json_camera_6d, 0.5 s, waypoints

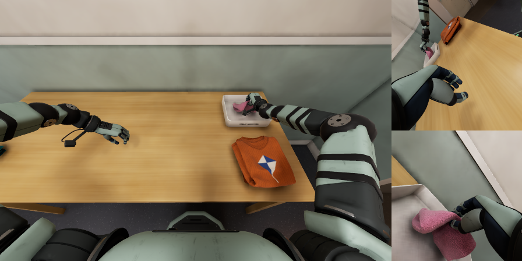R 312 -170 782, -1 9 100, 0 -100 9, 5, tips 8 32 103, 18 49 105, 3 51 106, -11 45 103. L -330 50 574, -1 61 79, -98 14 -11, 20, tips 12 -23 104, 18 -56 105, 4 -55 105, -11 -56 102. Base. Head 0 52. Camera 617, 0 -61 -79
{"right": {"position": [0.312, -0.170, 0.782], "rotation": [-1.000, -0.001, -0.009, 0.000, -0.996, 0.090], "gripper": 0.005, "thumb": [0.008, 0.032, 0.103], "index": [0.018, 0.049, 0.105], "middle": [0.003, 0.051, 0.106], "ring": [-0.011, 0.045, 0.103]}, "left": {"position": [-0.330, 0.050, 0.574], "rotation": [0.177, 0.780, -0.600, -0.984, 0.137, -0.113], "gripper": 0.020, "thumb": [0.012, -0.023, 0.104], "index": [0.018, -0.056, 0.105], "middle": [0.004, -0.055, 0.105], "ring": [-0.011, -0.056, 0.102]}, "base": [0.000, 0.000, 0.000], "head": [0.000, 0.908]}

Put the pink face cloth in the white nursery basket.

{"right": {"position": [0.311, -0.159, 0.783], "rotation": [-1.000, 0.001, -0.009, -0.002, -0.990, 0.143], "gripper": 0.000, "thumb": [0.014, 0.051, 0.095], "index": [0.017, 0.037, 0.101], "middle": [0.004, 0.044, 0.102], "ring": [-0.011, 0.043, 0.102]}, "left": {"position": [-0.329, 0.050, 0.574], "rotation": [0.177, 0.780, -0.600, -0.984, 0.137, -0.113], "gripper": 0.019, "thumb": [0.012, -0.023, 0.104], "index": [0.018, -0.056, 0.105], "middle": [0.004, -0.055, 0.105], "ring": [-0.011, -0.056, 0.102]}, "base": [0.000, 0.000, 0.000], "head": [0.000, 0.908]}
